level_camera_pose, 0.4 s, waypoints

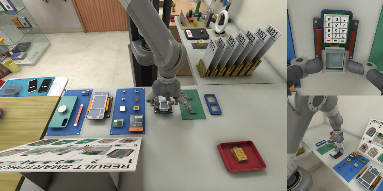R 80 532 337, 3 100 -3, 100 -3 0, 39, tips 0 -33 158, 30 116 165, 0 29 160, -30 116 164. Base. Camera 586, -3 80 60, 100 4 0
R520633334503600497600497500039t500500500i500500500m500500500r500500500 B500500500

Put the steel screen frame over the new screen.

R520634334503600497600497500036t500501500i500504497m500498499
